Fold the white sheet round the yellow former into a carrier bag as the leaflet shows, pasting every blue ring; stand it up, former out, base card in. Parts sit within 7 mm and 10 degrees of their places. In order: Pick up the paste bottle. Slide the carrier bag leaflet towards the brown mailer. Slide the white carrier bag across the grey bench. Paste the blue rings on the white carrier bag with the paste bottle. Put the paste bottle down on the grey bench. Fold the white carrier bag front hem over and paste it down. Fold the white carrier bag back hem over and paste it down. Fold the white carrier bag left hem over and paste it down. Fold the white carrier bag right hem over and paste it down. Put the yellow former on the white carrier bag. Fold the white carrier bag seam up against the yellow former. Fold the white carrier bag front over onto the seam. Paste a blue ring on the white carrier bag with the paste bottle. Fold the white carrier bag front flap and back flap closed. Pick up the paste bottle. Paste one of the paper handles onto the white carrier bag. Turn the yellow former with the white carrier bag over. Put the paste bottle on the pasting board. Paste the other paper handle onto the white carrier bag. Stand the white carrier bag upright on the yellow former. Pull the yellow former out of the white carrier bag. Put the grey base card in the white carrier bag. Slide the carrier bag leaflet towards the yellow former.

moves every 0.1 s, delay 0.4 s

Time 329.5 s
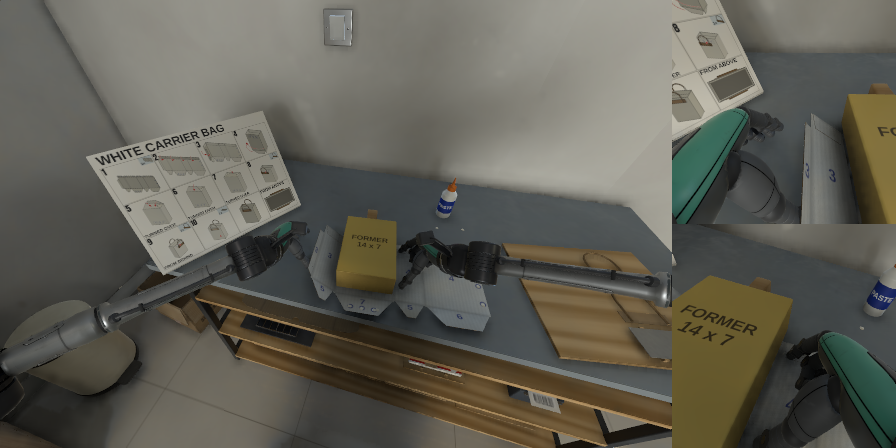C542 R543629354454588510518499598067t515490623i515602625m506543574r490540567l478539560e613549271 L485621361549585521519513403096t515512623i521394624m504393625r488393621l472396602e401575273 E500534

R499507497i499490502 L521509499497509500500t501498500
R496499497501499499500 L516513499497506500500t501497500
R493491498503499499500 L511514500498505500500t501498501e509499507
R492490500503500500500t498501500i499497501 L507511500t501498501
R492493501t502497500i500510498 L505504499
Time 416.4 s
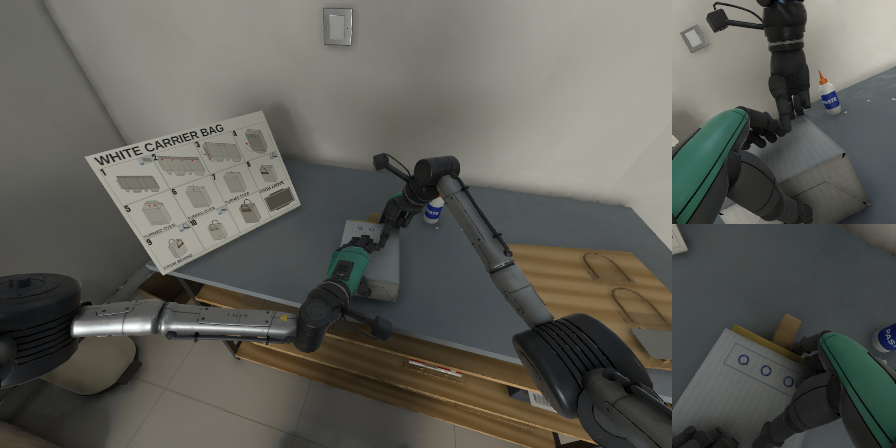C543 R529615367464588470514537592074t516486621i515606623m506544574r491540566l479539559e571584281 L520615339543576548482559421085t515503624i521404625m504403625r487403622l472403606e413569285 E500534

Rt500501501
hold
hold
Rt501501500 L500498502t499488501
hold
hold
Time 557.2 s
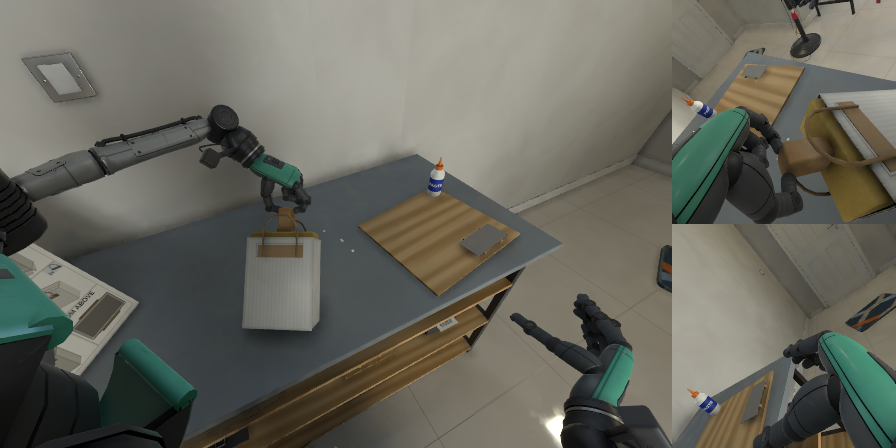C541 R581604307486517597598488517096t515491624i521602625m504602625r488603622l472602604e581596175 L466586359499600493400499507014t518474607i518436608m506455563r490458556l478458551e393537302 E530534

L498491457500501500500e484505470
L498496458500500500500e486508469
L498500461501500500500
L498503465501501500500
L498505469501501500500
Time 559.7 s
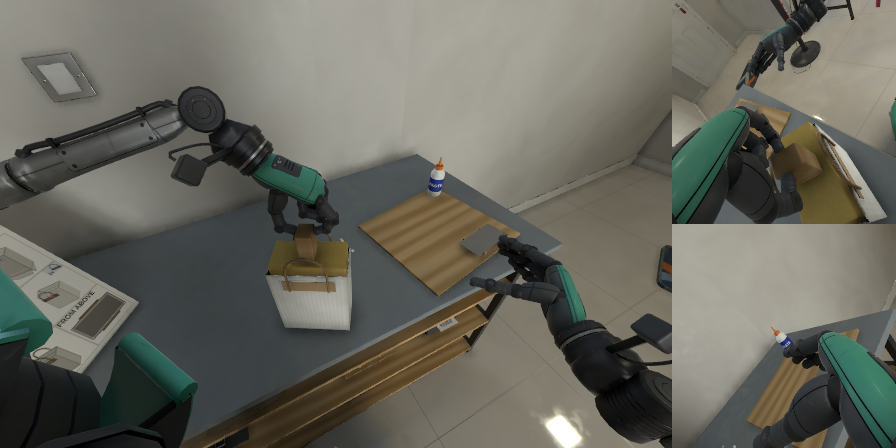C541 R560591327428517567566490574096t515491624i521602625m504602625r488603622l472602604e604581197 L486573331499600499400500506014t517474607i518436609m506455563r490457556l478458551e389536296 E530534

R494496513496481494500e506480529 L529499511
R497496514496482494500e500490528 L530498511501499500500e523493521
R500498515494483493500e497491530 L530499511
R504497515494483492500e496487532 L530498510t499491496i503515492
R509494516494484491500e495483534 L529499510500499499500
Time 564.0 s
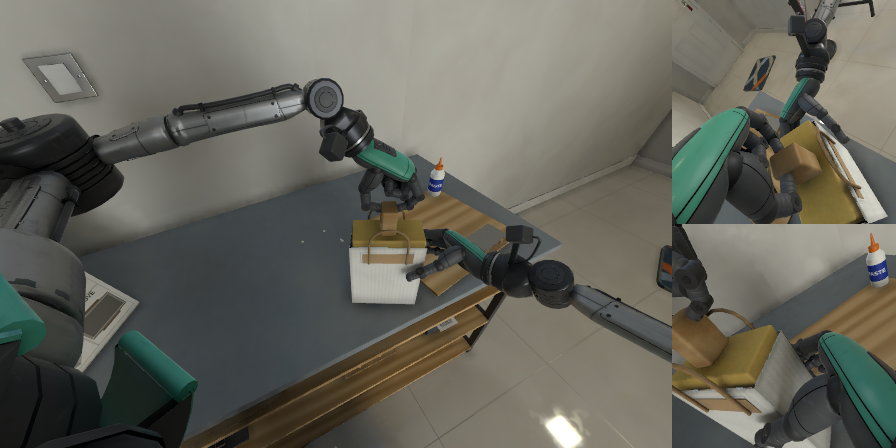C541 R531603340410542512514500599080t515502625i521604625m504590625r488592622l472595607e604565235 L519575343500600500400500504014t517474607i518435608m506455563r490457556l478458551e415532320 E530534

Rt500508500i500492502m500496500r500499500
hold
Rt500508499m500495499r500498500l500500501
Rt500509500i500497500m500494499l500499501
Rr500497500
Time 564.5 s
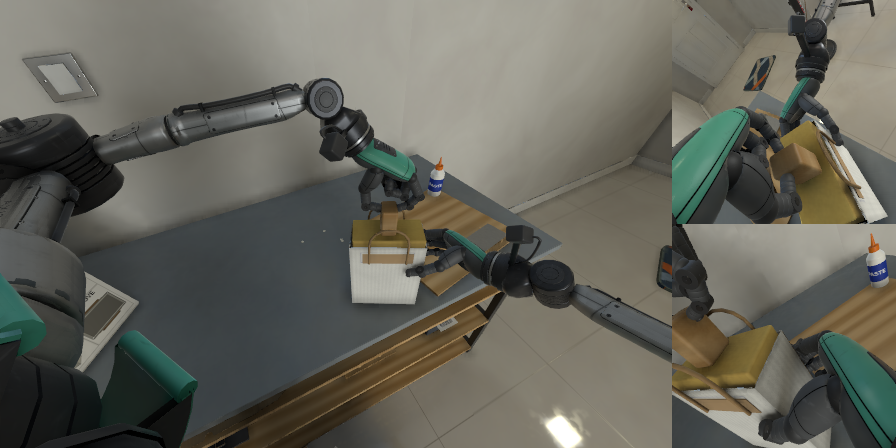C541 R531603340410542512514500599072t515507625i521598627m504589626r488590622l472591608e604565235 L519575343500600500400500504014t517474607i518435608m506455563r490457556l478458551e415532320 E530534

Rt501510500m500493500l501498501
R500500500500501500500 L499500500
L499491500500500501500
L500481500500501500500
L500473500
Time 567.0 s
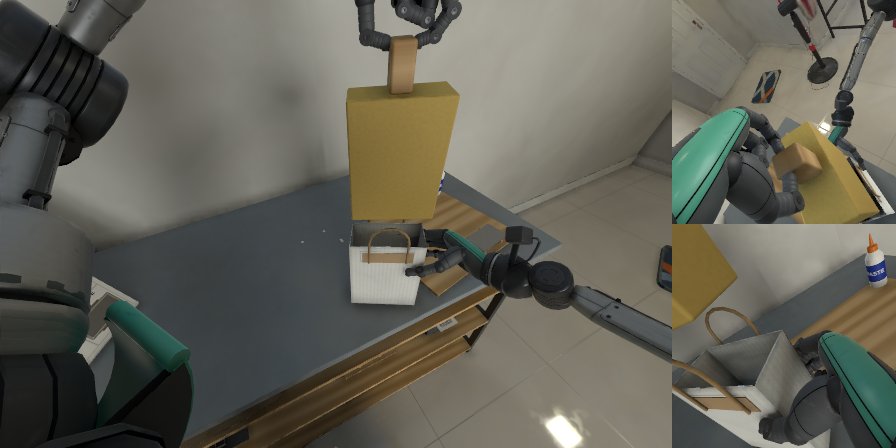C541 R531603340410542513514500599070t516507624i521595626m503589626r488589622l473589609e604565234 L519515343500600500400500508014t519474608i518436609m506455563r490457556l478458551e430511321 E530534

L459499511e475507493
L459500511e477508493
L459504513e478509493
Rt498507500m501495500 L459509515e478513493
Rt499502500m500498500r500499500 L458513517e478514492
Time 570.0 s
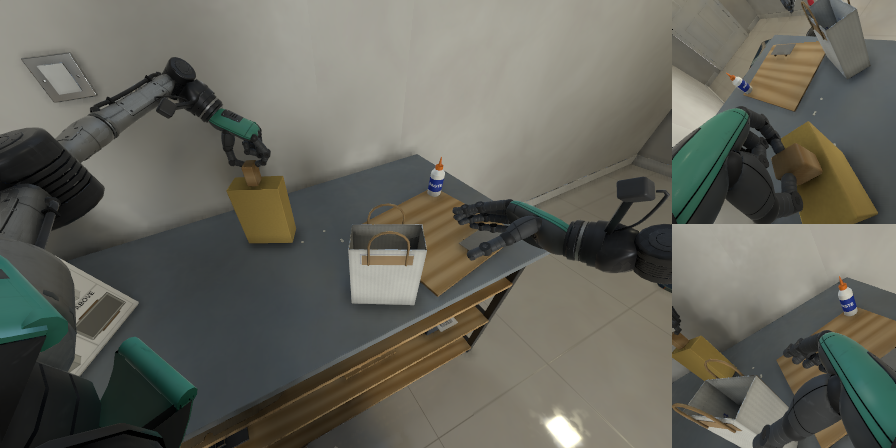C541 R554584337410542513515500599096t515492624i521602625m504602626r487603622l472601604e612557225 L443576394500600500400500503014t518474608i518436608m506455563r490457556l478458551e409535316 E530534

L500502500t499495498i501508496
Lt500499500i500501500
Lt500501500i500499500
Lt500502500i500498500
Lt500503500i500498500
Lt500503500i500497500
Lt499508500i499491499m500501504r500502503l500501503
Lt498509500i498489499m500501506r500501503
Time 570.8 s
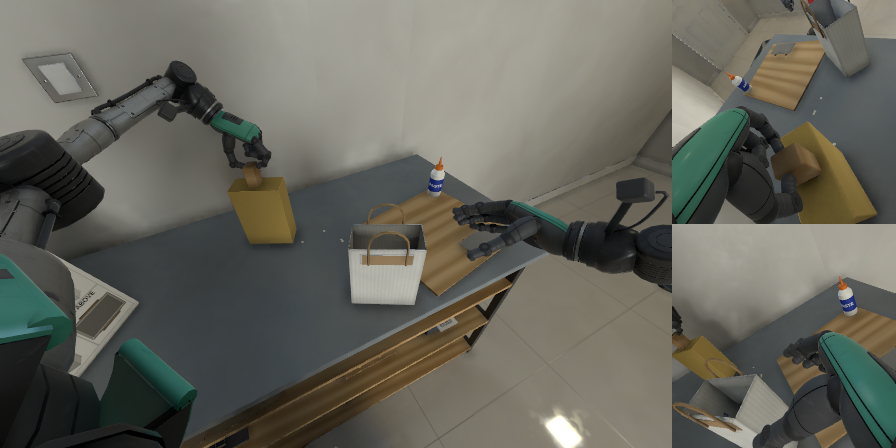C541 R554584337410542513515500599096t515492624i521602625m504602626r487603622l472601604e612557225 L443576394500600500400500503016t517475608i518434609m506455563r490457556l478458551e409535316 E530534

Lt499504499m500500506r500502506l501502506
Li499497500m500500506r500500504l501501503
Lm500500505r500500502l500500503
Lr500500502l500500502
L500493500m500500502
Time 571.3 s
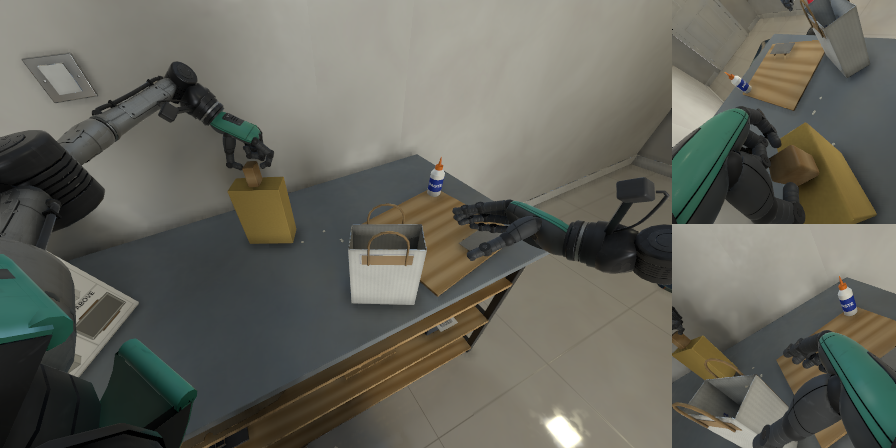C541 R554584337410542513515500599096t515492624i521602625m504602626r487603622l472601604e612557225 L443576394500600500400500503031t516485608i516423608m506456568r490459560l478460554e409535316 E530534

L500480500r500500502
L501470499r500500502l501500501
L501467499
L500474500
L500487500r500501501l500501501
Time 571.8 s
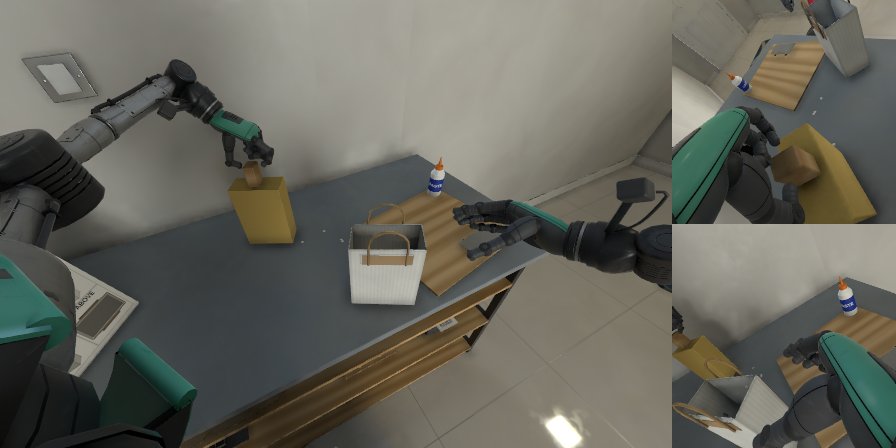C541 R554584337410542513515500599096t515492624i521602625m504602626r487603622l472601604e612557225 L443573394500600500400500503030t516484607i516423608m506456574r490459564l478460558e409534317 E530534

hold
hold
hold
B501497502
B505489507
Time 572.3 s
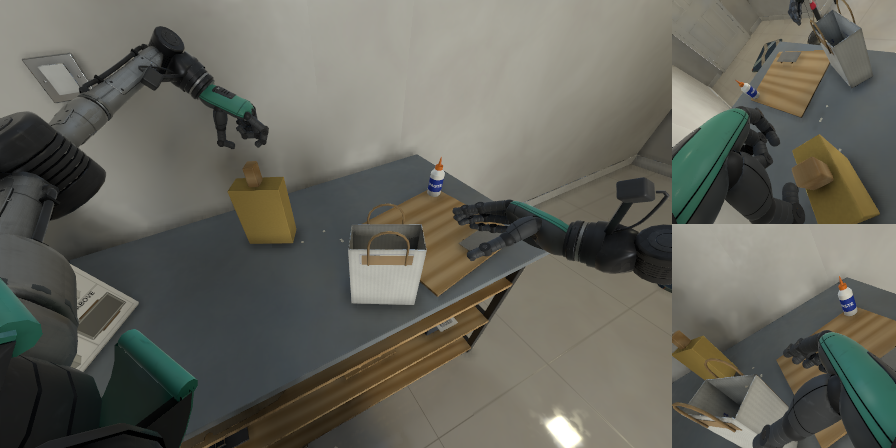C541 R554584337410542513515500599096t515492624i521602625m504602626r487603622l472601604e612557225 L443563393499600500400499503030t516484607i516423608m506456574r490460566l478461560e411531318 E530534

B510477515
B516465523
B520456530
B524449534
B526444537
B528442539
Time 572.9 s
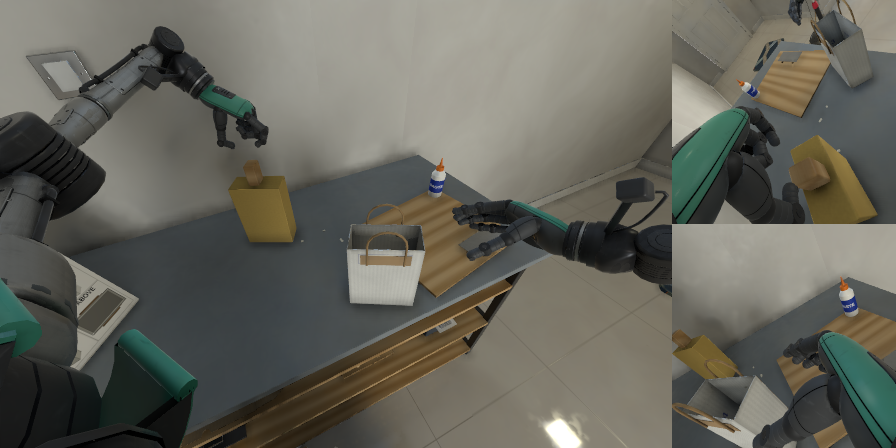C541 R554584337410543513514500599096t515492624i521602625m504602626r487603622l472601604e616557225 L443563393500600500400500503030t516484607i516423608m506456574r490460566l478461560e414531316 E530534

B527443539
B525447536
B521454531
B517463525
B512473518
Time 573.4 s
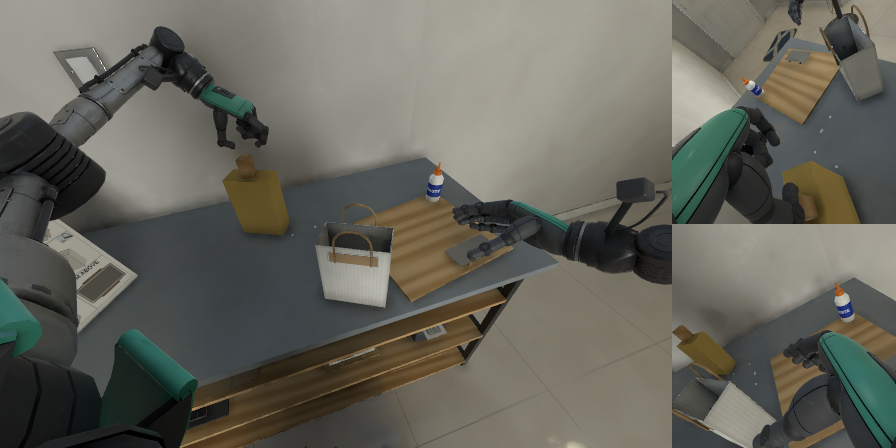C541 R554584337410542513515500599096t515492624i521602625m504602626r487603622l472601604e615557226 L443562394500600500400500503030t516484607i516423608m506456574r490460566l478461560e413531316 E530534

B506485510
hold
hold
hold
hold
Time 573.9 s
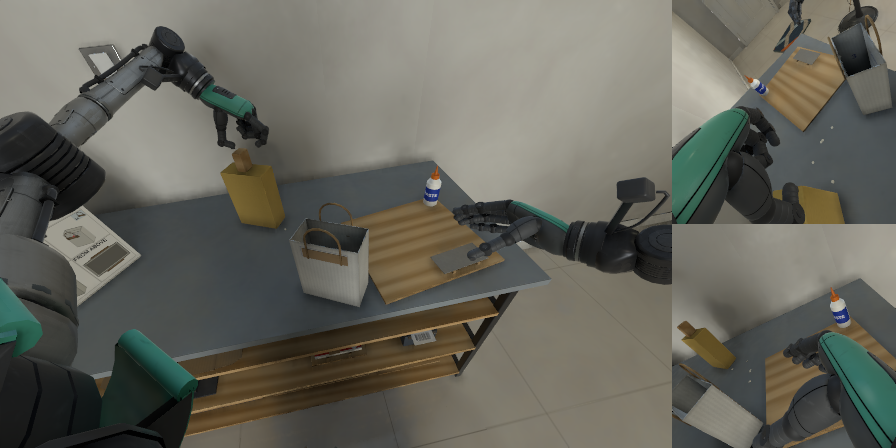C541 R554584337410542513515500599096t515492624i521602625m504602626r487603622l472601604e611557225 L443562394499600500400499503030t516484607i516423608m506456574r490460566l478461560e410531317 E530534

hold
hold
hold
hold
hold
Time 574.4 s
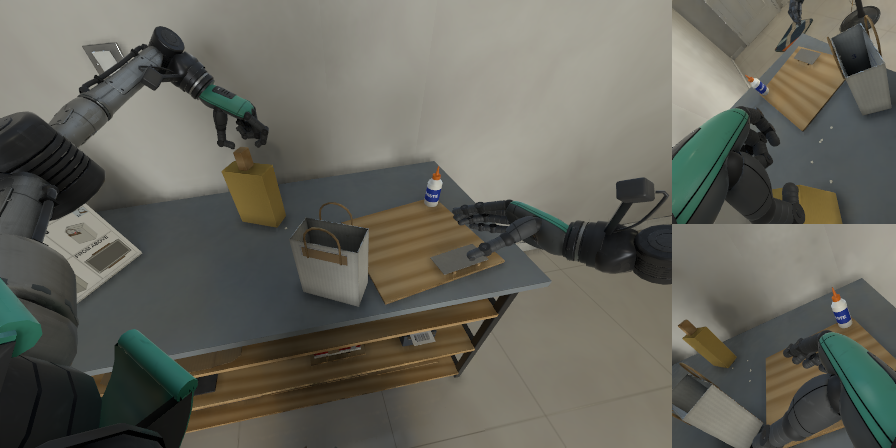C541 R554584337410542513515500599096t515492624i521602625m504602626r487603622l472601604e612557225 L443563393500600500400500503030t516484607i516423608m506456574r490460566l478461560e411531318 E530534

hold
hold
Rt500499500i501501500m501501500r500497500
Rt500498500i502502500m501502500r500476499l501491504
Rt500497499i502503499m502503499r501447481l504462502
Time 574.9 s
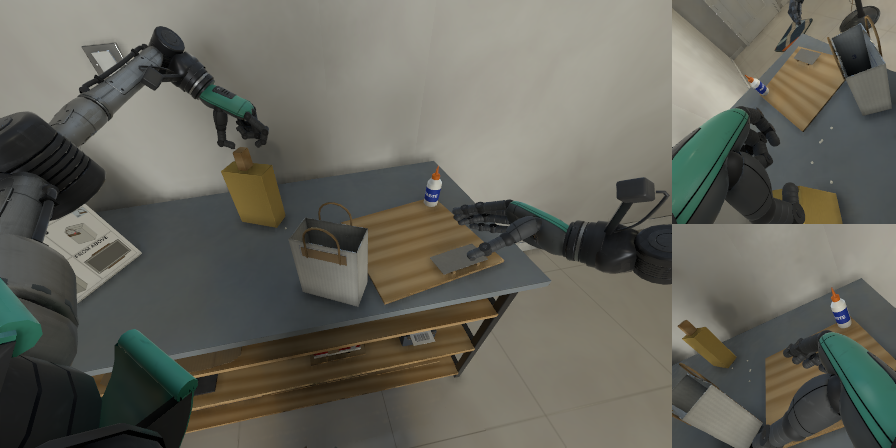C541 R554584337410542513515500599096t515492624i521602625m504602626r487603622l472601604e612557225 L443563393500600500400500503030t516484607i516423608m506456574r490460566l478461560e411531318 E530534

Ri502503499m502503499r502445456l507441481
Rr502467452l505453456
Rr501491467l502480457
Rl500498478
Rr501500495l500501492
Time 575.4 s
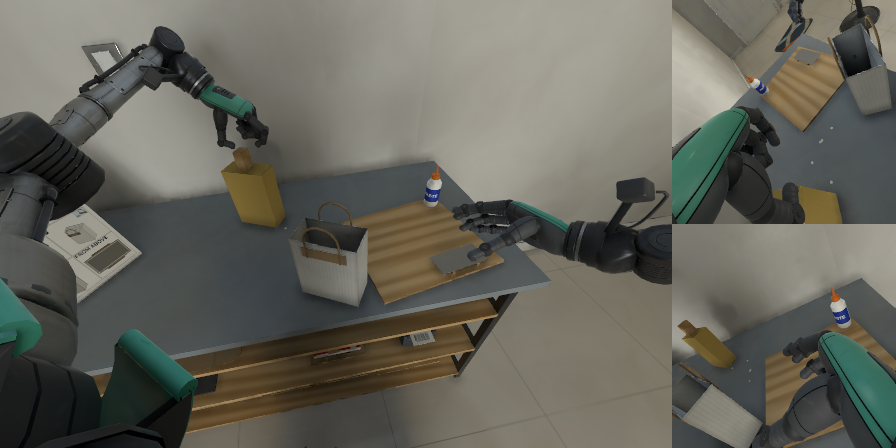C541 R554584337410542513515500599096t515489623i523605625m505604625r488559611l475572610e612557225 L443563393499600500400499503030t516484607i516423608m506456574r490460566l478461560e411531318 E530534

Rl500501497
Rr500500499l500501497
Rl501501499
Rl501500499
R502504504501498494500t500510501i500492501m500493500 L505498496499500500500
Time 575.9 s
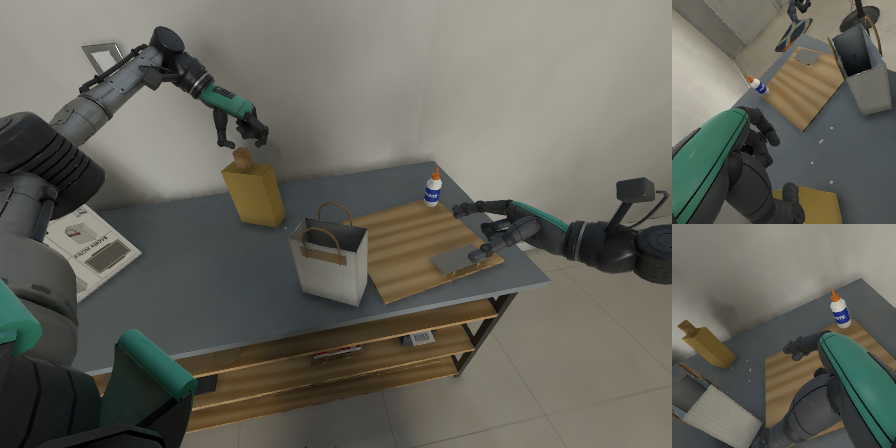C541 R554584337410542513515500599096t515488623i524606624m506606625r490540566l478539560e612557225 L443563393499600500400499503030t516484607i516423608m506456574r490460566l478461560e411531318 E530534

R505512511502494484500t500515501i500486501m500488500 L513496489497500499500
R507518516502492477500t499510501i500487501m500487501 L520495483495500498500
R507521518502491475500t499505500i500495500m500494501 L522495482494501497500
R507521518502491474500t500503500m500499500 L522495482494501497500
R507521518503491473500t500507500i500499500m500499500r500500499l500500499 L521494482494500497500
R506521518503491473500t500501500m500498500r500501500l501500500e486485527 L522494481495500497500
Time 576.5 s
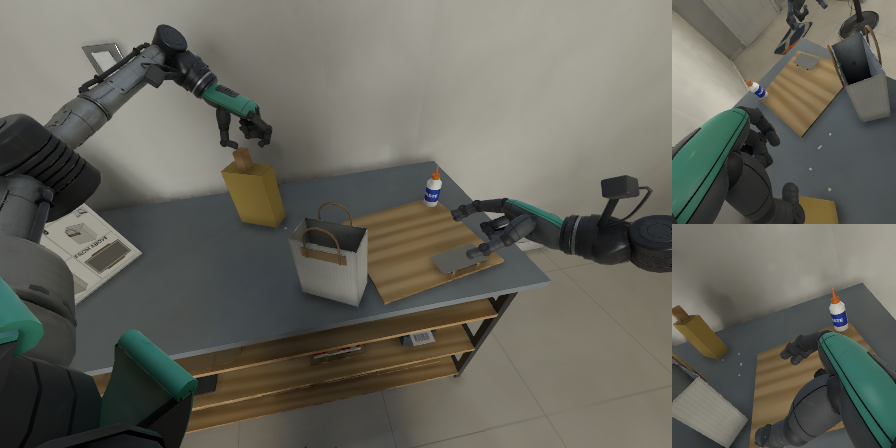C541 R556589341419558508507496600078t515501624i524593625m506594625r490540566l479539560e610555231 L448561389501600496400501503030t516484607i516423608m506456574r490460566l478461560e409531316 E530534

R506522517503491474500t500503500l501500500e485486525 L522495481495501498500
R506522517503491474500t500498500l500500501 L521495482494501498500
R506523517503491474500t500498500 L522495482494500497500
R505523517503491474500 L522494482494500497500
R505523517503491474500 L522494482494500497500
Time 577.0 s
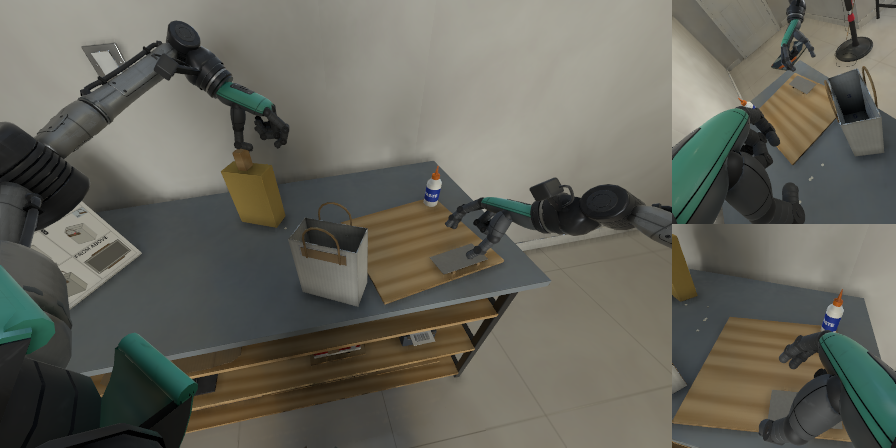C541 R561602350454589500487494599071t515505624i524591626m506591626r490540566l479539559e603548245 L460559379505599486400506504030t516484607i516423608m506456574r490460566l478461560e406532315 E530534

R504517513502493479500 L517495485496500498500
R502509506501496489500 L508498492498500499500
hold
hold
hold
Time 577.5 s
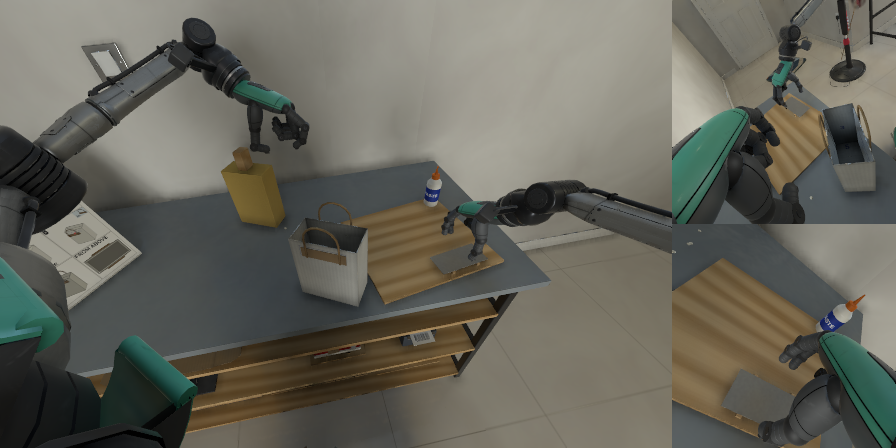C541 R566614359499600499469500595072t515504624i524591626m506591626r490541566l479539560e592546256 L471556369509597476401510504030t516484607i516423608m506456574r490460566l478461560e405533314 E530534

R504517499
R507533498501501501500e496516500
R505531498
R502516500
R500510500
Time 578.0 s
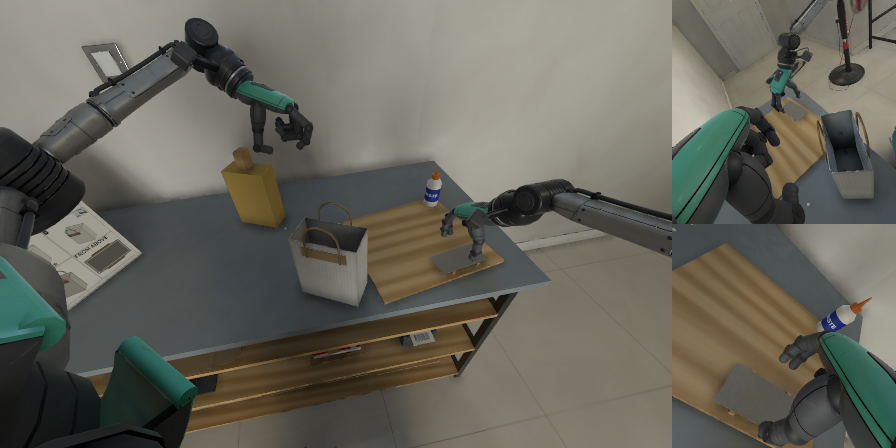C541 R567620359500600500468500595072t515504624i524591626m506591626r490541566l479539560e591547257 L472556369509597476401510504030t516484607i516423608m506456574r490460566l478461560e405533314 E530534

R499508499
R500505499
hold
hold
R501500500
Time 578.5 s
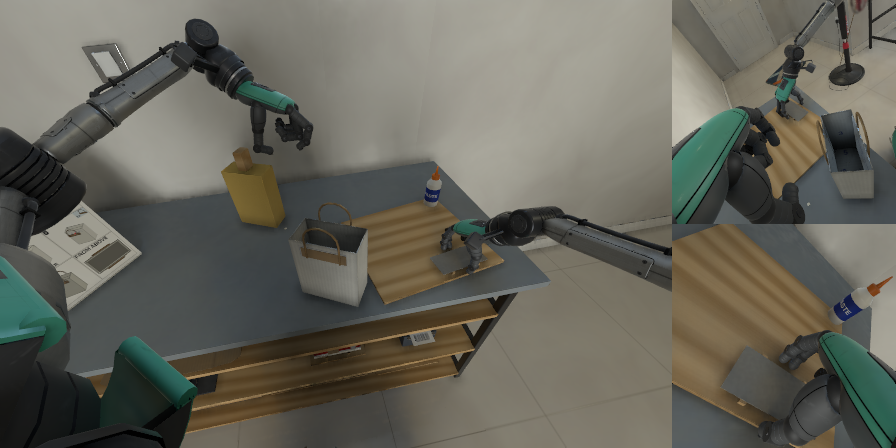C541 R568628358499600501469499595072t515504624i524591626m506591625r490541566l479539560e589553257 L472556369509597476401510504030t516484607i516423608m506456574r490460566l478461560e405533314 E530534

R501498500t500502500i500498500m500497500
Rt500508500i500493500m500492500
R500498500t500506500i500494500m500493500
Rt500505500i500499500m500498500r500500499l500500499
Rt500501500i500499500m500498500
Rt500504500i500496500m500496500
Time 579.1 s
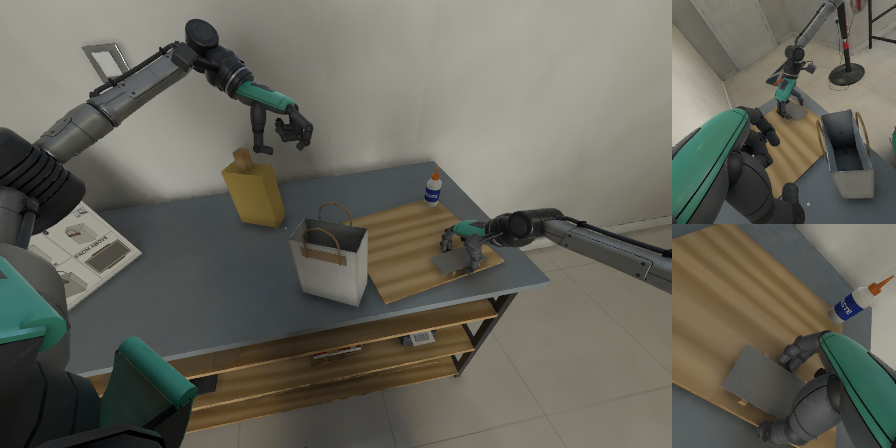C541 R568627358499600501469499595066t515506625i524588626m506587625r490541566l479539560e589553257 L472556369509597476401510504030t516484607i516423608m506456574r490460566l478461560e405533314 E530534

Ri500496500
Rt500499500i500496500m500499500r500500501
Rt500503500i500499500m500498500r500499500
Rt500506500r500500497l501501498
hold
Rt500506499i500498499m500497499r500500497l501500497
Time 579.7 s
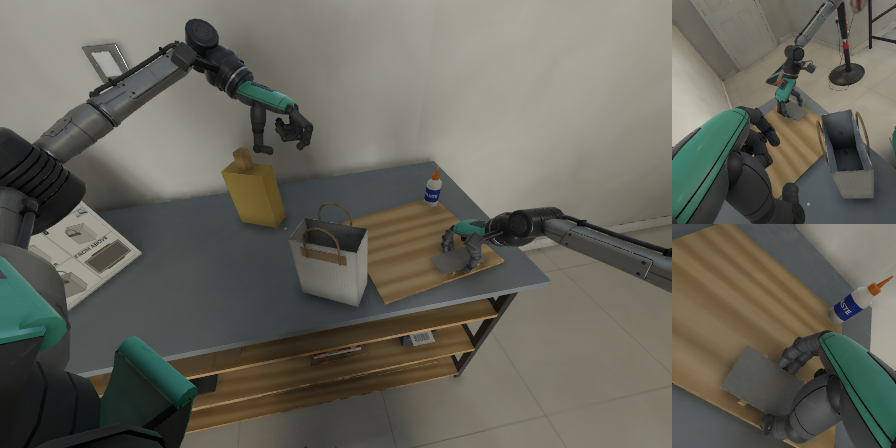C541 R568627358499600501469499595056t515511625i524582626m506582626r490541566l478539559e589552257 L472556369509597476401510504030t516484607i516423608m506456574r490460566l478461560e405533314 E530534

R500499499m500496499r500500497l500500498
R500496499i500497500l500500498
R500492500r500501498l500501498
R500488500t501506500i500497500m500496499r500501498
R500484499t500505500i500497500m500497500
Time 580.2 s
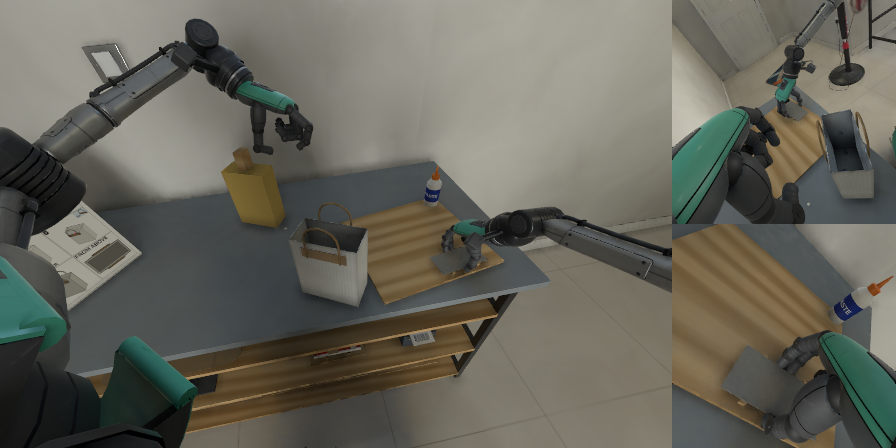C541 R568627358499600501469499595055t515512624i524582625m506582625r490540562l479540556e589552257 L472556369509597476401510504030t516484607i516423608m506456574r490460566l478461560e405533314 E530534

R500478499t500497501i500500501m500501501r500498504l501497504
R500475500i500501500r500498504l501497504
R500483500
Rt500499500m500501500r500500502l500500501
Rl500501501
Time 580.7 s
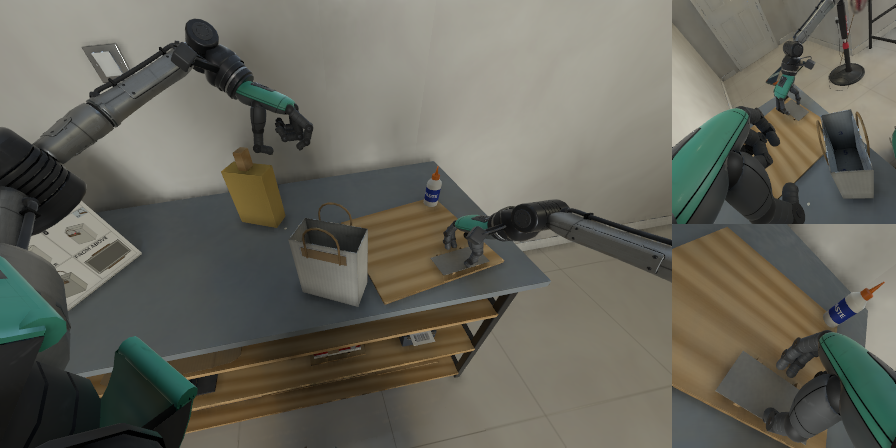C541 R568620358500600501469499595045t515518624i524578626m506577625r490540561l479540555e592549256 L471556369509597476401510504030t516484607i516423608m506456574r490460566l478461560e405533314 E530534

R500500500r500501501
Rr500501501l500501501
hold
hold
hold
hold
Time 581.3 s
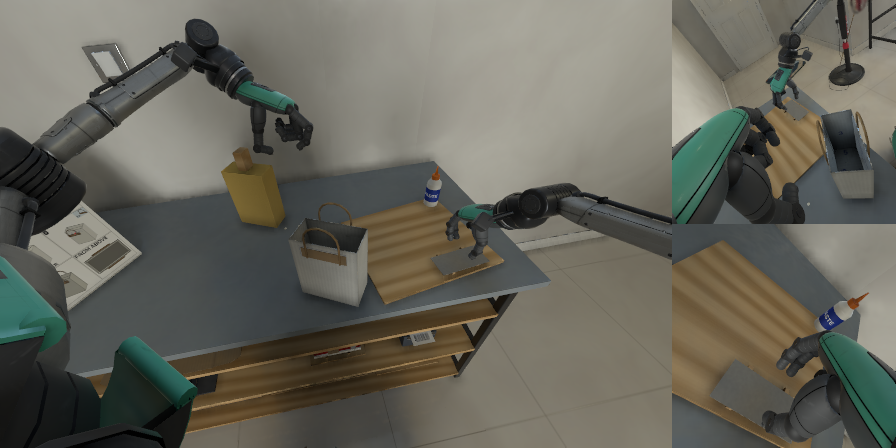C541 R568616358499600501469499595050t515515625i524579625m506579626r490540566l479539559e593547256 L472556369509597476401510504030t516484607i516423608m506456574r490460566l478461560e405533314 E530534

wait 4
R500503499500501500500t500498500i500501500m500502500
R501507498500502500500t500493500i500507500m500507500
R501510497500503499500t500491500i500509500m500509500
R501510497
R500515498500501500500
R500519499
R500517500
R501512500
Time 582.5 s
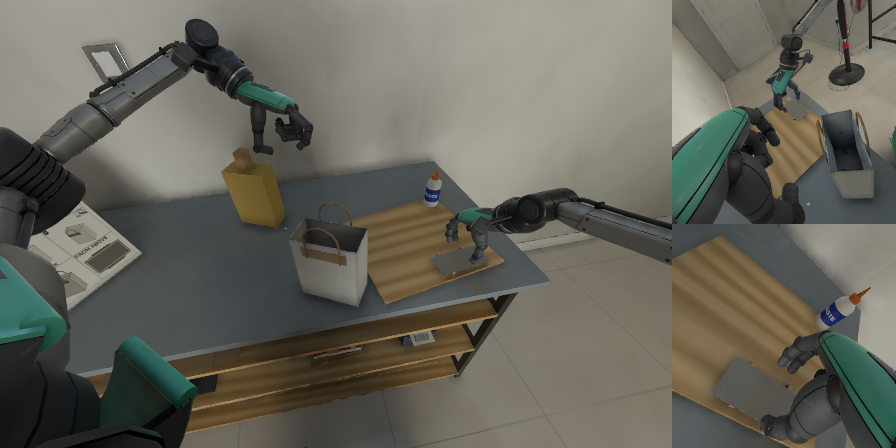C541 R568619358500600501472500596065t515507625i524587625m506587626r490540566l479539559e593548256 L472556369509597476401510504030t516484607i516423608m506456574r490460566l478461560e405533314 E530534

R500506500
hold
hold
hold
Rt500504500i500494500m500495500
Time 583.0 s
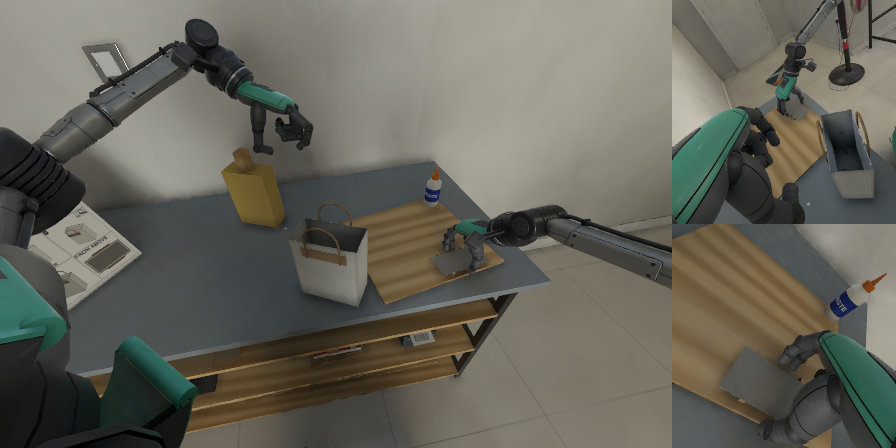C541 R568627357500600500472500596068t515505625i524588625m506589626r490540566l479539559e591552256 L472556369509597476401510504030t516484607i516423608m506456574r490460566l478461560e405533314 E530534

hold
Rt500504500i500494500m500495500
Rt500504500i500495500m500495500
Rt500504500i500497500
Rt500504500
Rt500502500
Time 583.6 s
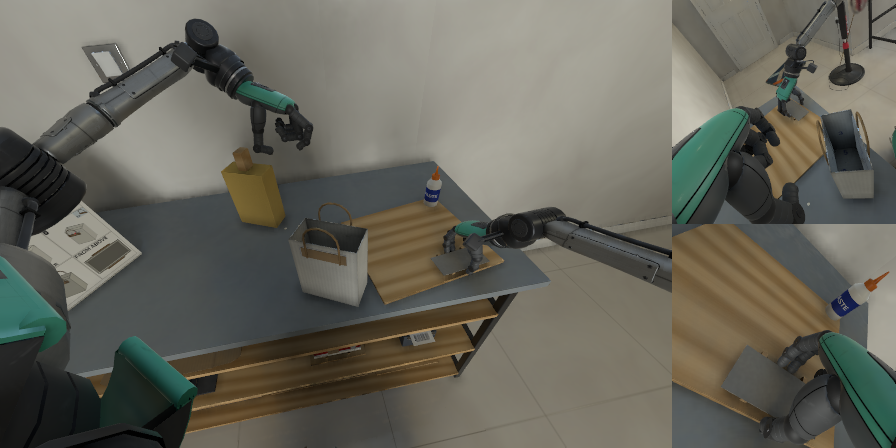C541 R568627357500600500472500596058t515509625i524582625m506583626r490540566l479539559e591552256 L472556369509597476401510504030t516484607i516423608m506456574r490460566l478461560e405533314 E530534

Rt500505500i500497500m500497499r500501498l500501498
Rr500500497
Rt500506500i499496500l501500497
Rm500497500r500500497l500500498
Rl500500498
Ri500497500r499501498l500501498
Rr499501498
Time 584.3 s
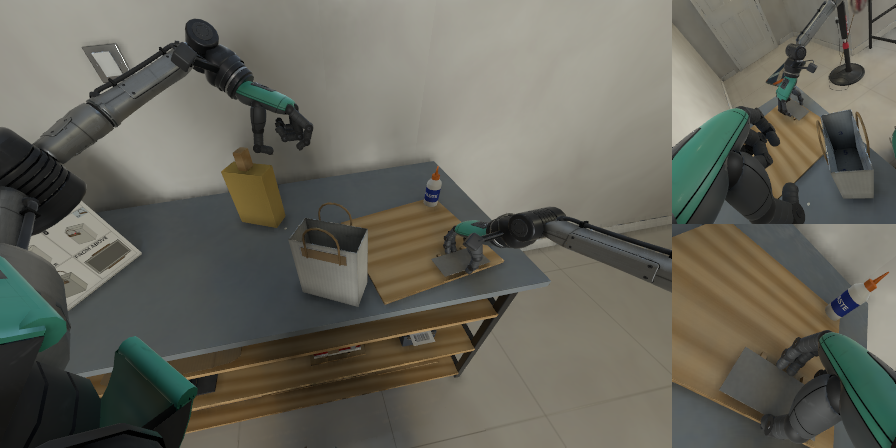C541 R569627357500600500472500596054t515511625i524580625m506580625r491540563l479540557e591552256 L472556369509597476401510504030t516484607i516423608m506456574r490460566l478461560e405533314 E530534

hold
R500499500
R500498500
R500496500
R500494500t501506499i500496499m500497499r500501499l500500499
R500493500t501505499i500496499m500496499
R500491500t500498500i500503500m500502500r500500504l500499504
